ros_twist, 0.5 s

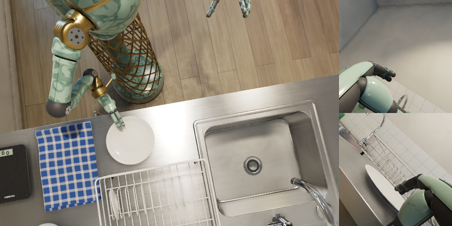R 255 -313 19, 53 -27 -81, 72 -36 59, 81, tips 12 -10 103, 18 86 105, 3 90 105. L 411 106 384, 40 -91 6, -83 -39 -39, 81, tips 13 10 103, 18 -89 104, 3 -89 105. Camera 483 -280 1006, -7 10 -99, 82 57 0

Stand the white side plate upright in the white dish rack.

right_twist: {linear: {x: 0.000, y: -0.003, z: -0.004}, angular: {x: 0.00, y: 0.00, z: 0.00}}
right_gripper: {position: 0.081}
right_thumb: {thumb_x: 0.000, thumb_y: 0.000, thumb_z: 0.000}
right_index: {index_x: 0.000, index_y: 0.000, index_z: 0.000}
right_middle: {middle_x: 0.000, middle_y: 0.000, middle_z: 0.000}
left_twist: {linear: {x: 0.000, y: -0.001, z: 0.000}, angular: {x: 0.00, y: 0.00, z: 0.00}}
left_gripper: {position: 0.081}
left_thumb: {thumb_x: 0.000, thumb_y: 0.000, thumb_z: 0.000}
left_index: {index_x: 0.000, index_y: 0.000, index_z: 0.000}
left_middle: {middle_x: 0.000, middle_y: 0.000, middle_z: 0.000}
